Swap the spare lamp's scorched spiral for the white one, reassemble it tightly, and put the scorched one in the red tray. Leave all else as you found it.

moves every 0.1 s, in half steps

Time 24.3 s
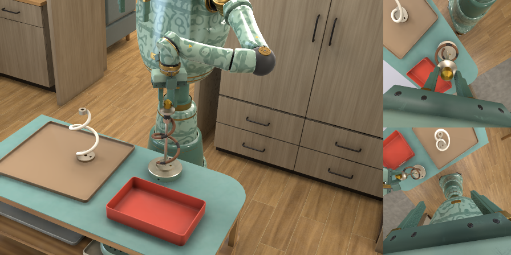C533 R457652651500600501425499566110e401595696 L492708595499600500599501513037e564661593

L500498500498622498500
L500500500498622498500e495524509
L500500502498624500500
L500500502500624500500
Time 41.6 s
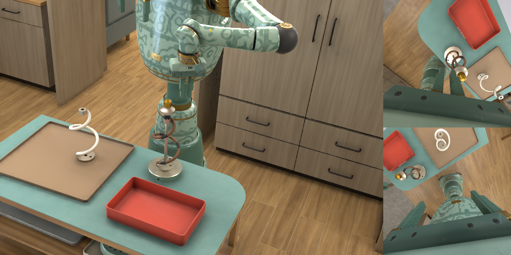C533 R457652651500600501425499566110e401594696 L507696591499600500402499479014e579642595

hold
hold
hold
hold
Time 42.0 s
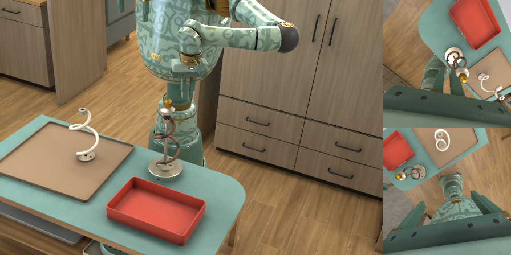C533 R457652651500600501425499566110e401594696 L507696591499600500402499479014e581641596

L500500502500500500504
L492500503500504500500
L483500506500508500511
L465498510500514500500
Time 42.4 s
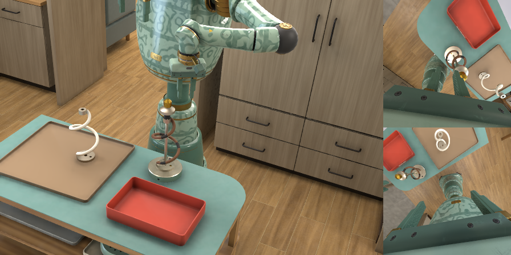C533 R457652651500600501425499566110e401594696 L505696592499600500402499483029e579642595

L451500513500518500511
L443500516500522500500
L445500516500522498504
L459500513500516498500
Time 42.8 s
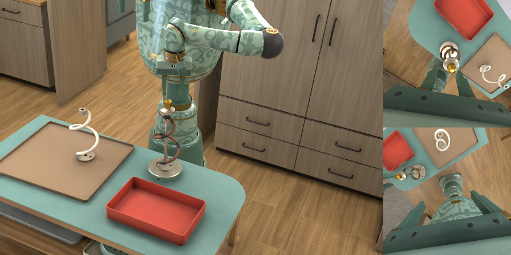C533 R457652651500600501425499566110e401594696 L494696595500600500400500498044e568644590

L475500509500510500500
hold
L498498500
hold
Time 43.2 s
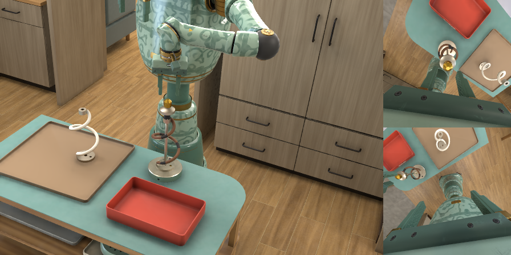C533 R457652651500600501425499566110e401594696 L492696596500600500400500500044e564645589

hold
hold
L498514500
L498530498
L500542498
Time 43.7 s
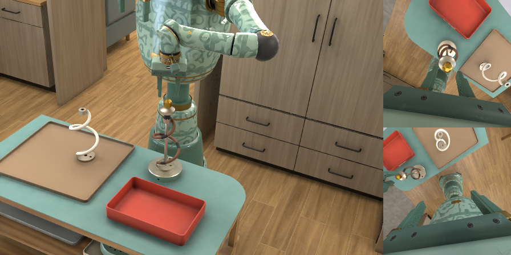C533 R457652651500600501425499566110e401594696 L491699595500600500400500500044e564647589

L500542500
L500534502
L500522500
L500510500500500500500
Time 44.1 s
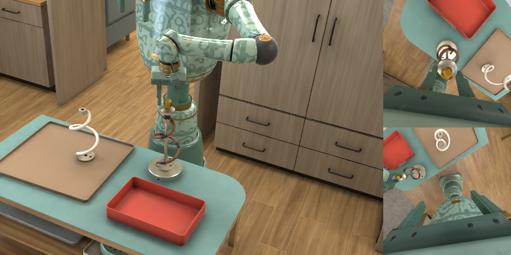C533 R457652651500600501425499566110e401594696 L491707595500600500400500500044e564650590

hold
hold
L500498502500500500470
hold
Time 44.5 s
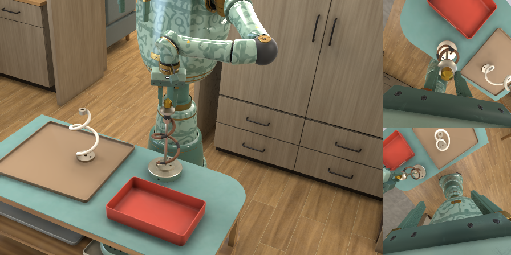C533 R457652651500600501425499566110e401594696 L491707595500600500400500500036e564650590

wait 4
L500498500
L500498500500498500500
L500496500500494500500
L500494500500492500500
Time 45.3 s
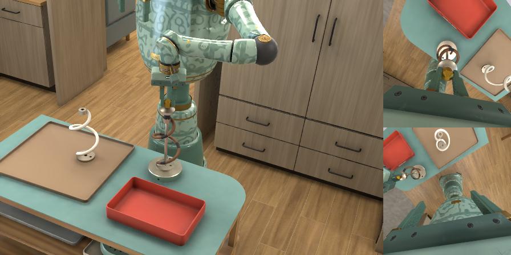C533 R457652651500600501425499566110e401594696 L491707595500600500400500499025e564650590

L500494500500492500500
L500494500500492500500
L500492500500490500500
L500492502500490500500
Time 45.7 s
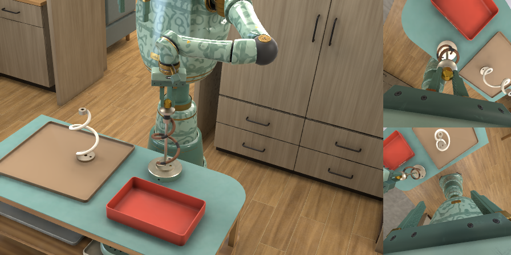C533 R457652651500600501425499566110e401594696 L491707595500600501400500494025e564650590

L500492502500492500500
L500496502500492500500
L500500500500492500500
L500500500500494500500
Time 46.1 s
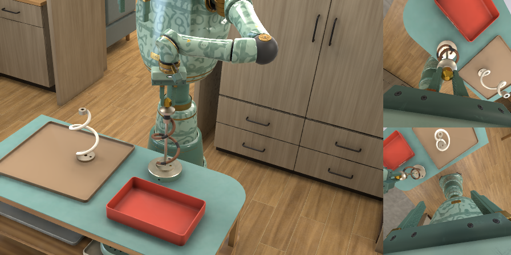C533 R457652651500600501425499566110e401594696 L491706595500600501401500487025e564649590

L500498502500496500500
hold
hold
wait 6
L500488502
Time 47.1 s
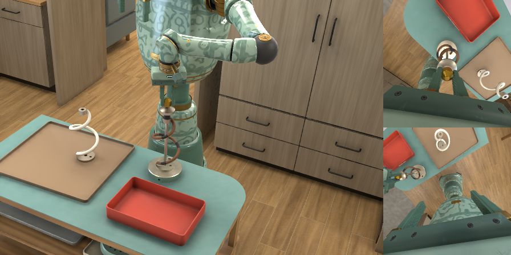C533 R457652651500600501425499566110e401594696 L491706595500600501401500485025e564649590

L502474502
L504456502
L510446499
L534452494
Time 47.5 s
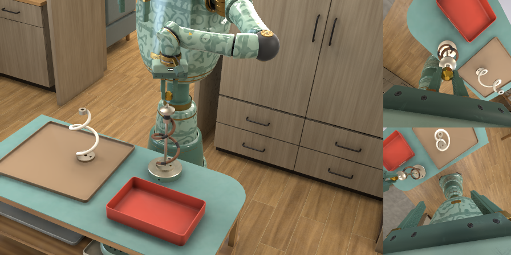C533 R457652651500600501425499566110e401594696 L492698595500600500401500486025e565645589

L559470487
L579492483500502500500
L586514480500504498500
L581536483500506498500
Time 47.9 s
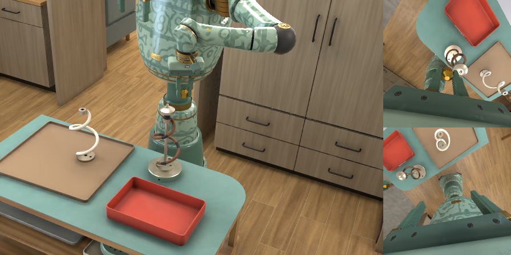C533 R457652651500600501425499566110e401594696 L507696592500600500401500487025e580641595

L569556486
L553576488500504500500
L543590491500504500500
L539598492500506500500
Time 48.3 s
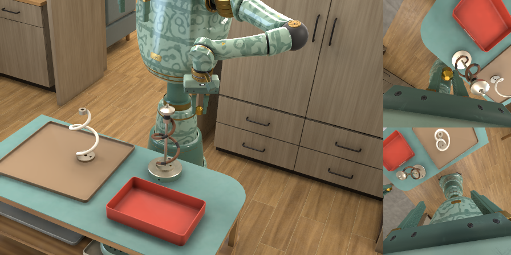C533 R457652651500600501425499566110e401594696 L519711589500600501401500490025e589641602

L537600492
L535600492498504500500
L536602494498504500500
L536602494498504500500
